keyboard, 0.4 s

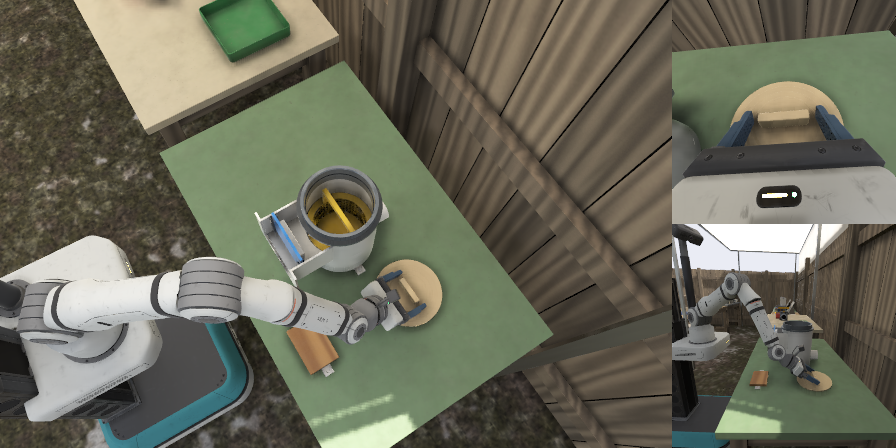R 179 1205 294, 70 55 46, 55 1 -84, 90. Camera 1237, 0 93 36, 100 0 0

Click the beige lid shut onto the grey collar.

> f1
